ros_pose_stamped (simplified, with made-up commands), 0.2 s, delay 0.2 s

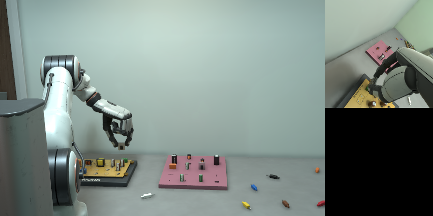R 791 32 110, -4 -8 -100, 21 -97 7, 6, tips 32 47 177, 30 91 179, 8 57 91, -14 53 83, -30 54 77. Base. Camera -658 -344 593, 96 14 -23, 13 -99 -3
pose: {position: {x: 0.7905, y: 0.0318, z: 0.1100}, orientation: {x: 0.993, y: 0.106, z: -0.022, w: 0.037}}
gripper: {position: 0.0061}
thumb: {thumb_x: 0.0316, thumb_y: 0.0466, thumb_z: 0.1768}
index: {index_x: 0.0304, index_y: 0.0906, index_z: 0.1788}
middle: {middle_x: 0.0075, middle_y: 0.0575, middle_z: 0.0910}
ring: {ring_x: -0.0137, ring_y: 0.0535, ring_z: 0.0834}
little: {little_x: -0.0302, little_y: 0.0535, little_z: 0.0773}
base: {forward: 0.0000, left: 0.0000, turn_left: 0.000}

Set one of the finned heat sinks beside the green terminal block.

pose: {position: {x: 0.7812, y: 0.0670, z: 0.0779}, orientation: {x: 0.998, y: 0.038, z: -0.032, w: 0.035}}
gripper: {position: 0.0000}
thumb: {thumb_x: 0.0320, thumb_y: 0.0501, thumb_z: 0.1760}
index: {index_x: 0.0306, index_y: 0.0881, index_z: 0.1780}
middle: {middle_x: 0.0076, middle_y: 0.0575, middle_z: 0.0910}
ring: {ring_x: -0.0142, ring_y: 0.0536, ring_z: 0.0835}
little: {little_x: -0.0292, little_y: 0.0532, little_z: 0.0776}
base: {forward: 0.0000, left: -0.0001, turn_left: 0.000}
